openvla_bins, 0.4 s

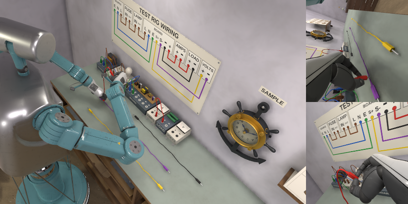R -219 -142 1300, -61 -21 76, 75 -46 48, 1, tips 17 35 106, 19 56 108, 6 45 65. L -300 -26 1463, 25 36 90, -77 -48 41, 0, tips 15 -36 124, 16 -56 125, 7 -44 69. Base. Camera 1136, 13 -67 -73

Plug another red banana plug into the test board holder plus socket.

128 128 128 128 128 128 0 128 128 128 128 128 128 128 128 128 129 125 125 128 128 128 0 128 128 128 128 128 128 128 128 125 128 128 128
